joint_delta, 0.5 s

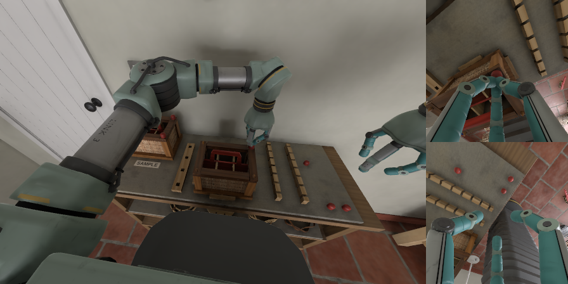R joints 126 71 -105 117 -116 126 1, 375 -377 264, 0 0 -100, -100 -2 0, 51, tips 0 -34 147, 29 17 147, -29 17 147. L joints 102 -2 -95 76 -112 106 -46, 494 -91 186, 1 0 -100, 1 -100 0, 0, tips 0 4 146, 5 -4 146, -5 -4 146. Torso joints 382. Base. Camera 103 8 569, 69 9 -72, 13 -99 0

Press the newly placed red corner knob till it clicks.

R501500500500500501500501t500500500i500500500m500500499 L501498497498504504496547t500470476i464522463m535521464 B500500500
